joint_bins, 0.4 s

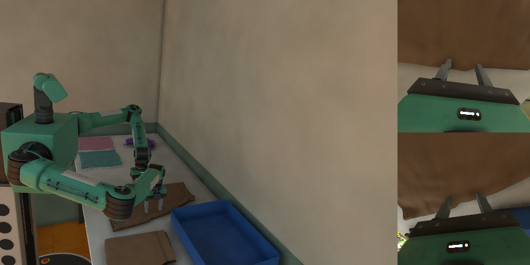R joints 83 23 -95 97 -98 83 -37, 559 -36 42, -1 -1 -100, 93 38 -1, 60. L joints 96 42 -113 120 84 -71 9, 474 168 42, -1 0 -100, -93 -36 1, 60. Torso joints 592. Base. Camera 585 -1276 889, 12 94 -32, 99 -9 11

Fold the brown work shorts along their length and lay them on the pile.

123 127 125 126 122 122 129 140 122 126 124 125 121 133 128 140 129 128 128 128
